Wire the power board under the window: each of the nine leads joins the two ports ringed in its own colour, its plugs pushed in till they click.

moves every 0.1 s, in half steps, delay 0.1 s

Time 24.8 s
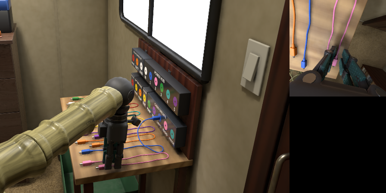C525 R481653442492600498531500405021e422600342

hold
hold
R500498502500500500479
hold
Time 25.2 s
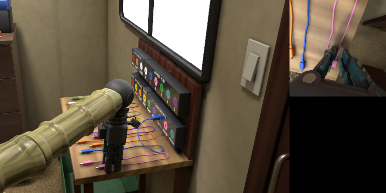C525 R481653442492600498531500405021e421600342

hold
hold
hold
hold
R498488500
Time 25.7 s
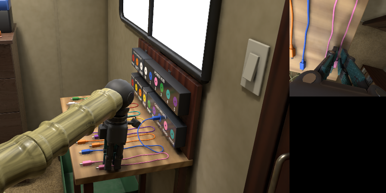C525 R481653442492600498531500405012e422600342

R498474502
R502452506498510500500
R506432510498524500500
R511422520500548500500
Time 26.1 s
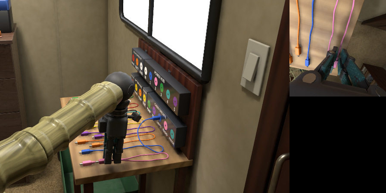C525 R482644443492600498523500403012e423599343

R517422527500570500500
R521440533500586502500
R523462537500596502500
R525482537500600500500
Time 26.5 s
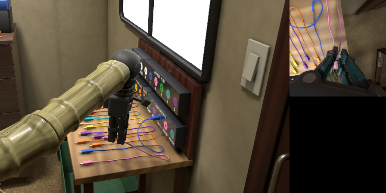C525 R486631449491600503463499407012e429594347

R525492537500600500500
R525498537502600500500
R525500537502600498500
R523500537502600498500
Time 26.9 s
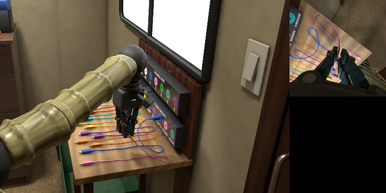C525 R492630457496600508410500455012e434590350

R523500537502602498500
R525500537502600498500
R525498537502598498500
R523498535502598498500
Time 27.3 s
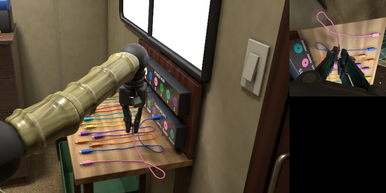C525 R497631465503599510404500528012e439585354

R523500535502596498500
R523500535502596498500
R523500533502588498500
R519504527502574498500
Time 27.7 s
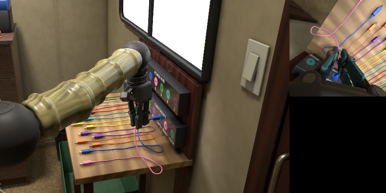C525 R503631472510599506444501583012e445578360

R517516521500552498500
R520528515500530498500
R522530511500512498500
R522524509
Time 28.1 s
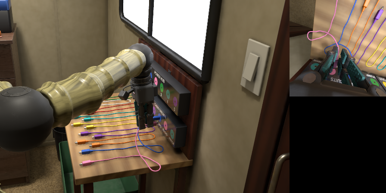C525 R507636475512599503467501595012e449575365

R518514507
R512504506500500500500
R506500502
hold
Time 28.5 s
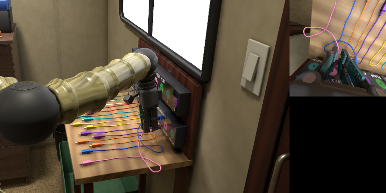C525 R510638476512599503468501595012e451574367

hold
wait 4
R498496500
hold
hold
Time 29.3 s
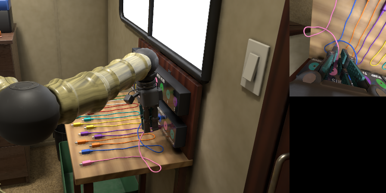C525 R510638476512599503468501595012e451574367

hold
R500500502
R504498504502502500500
R508498504
R510498504
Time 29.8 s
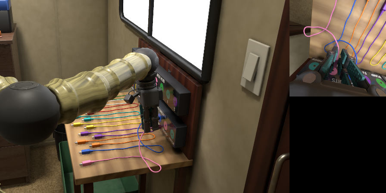C525 R511638477512599504468500595012e451573367

R510500504
R510498504
R510498504
R512498504
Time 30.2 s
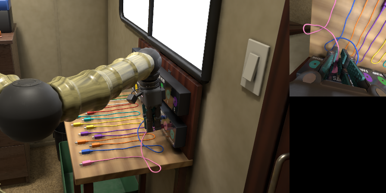C525 R513638477512599504468500595012e452572368

R514498506
R518500507
R520500507
R518500507
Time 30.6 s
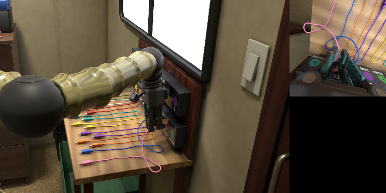C525 R514637478511599504468500595012e453571370

R522500507
R502502502500500500500
R500504500500500496500
hold
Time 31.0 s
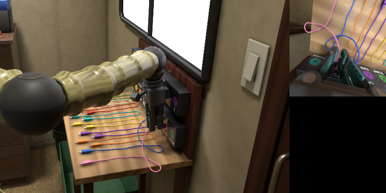C525 R515637478510599503469500595012e453571370

hold
hold
hold
R500500500500500500500
hold
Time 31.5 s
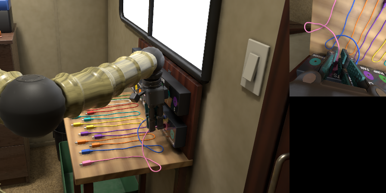C525 R515637478512599504468500595012e453571370

hold
hold
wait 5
R500500500500500500514
hold
